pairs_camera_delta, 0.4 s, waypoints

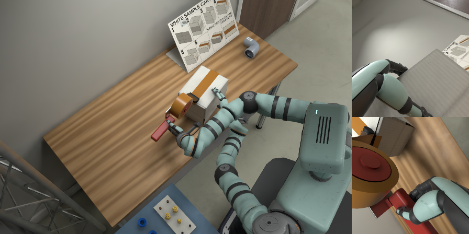R -32 30 1351, -71 -62 34, 16 33 93, 14, tips 19 27 104, 16 55 105, 4 52 105. L 196 -90 1520, -41 -44 79, 25 78 57, 81, tips 13 10 103, 18 -89 104, 4 -90 105. Base. Camera 1419, -4 -49 -87

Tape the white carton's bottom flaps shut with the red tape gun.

R: position x=-2 y=+2 z=-1 rotation rx=+0.3 ry=+0.2 rz=-0.1 grip=-14 thumb thumb_x=-13 thumb_y=+23 thumb_z=-11 index index_x=+1 index_y=-17 index_z=-6 middle middle_x=+1 middle_y=-10 middle_z=-4 | L: position x=-2 y=+3 z=+6 rotation rx=-0.9 ry=+0.5 rz=-0.4 grip=-9 thumb thumb_x=+0 thumb_y=+0 thumb_z=+1 index index_x=-1 index_y=+15 index_z=+3 middle middle_x=-1 middle_y=+12 middle_z=+2 | base forward=+0 left=+0 turn_left=+0.0
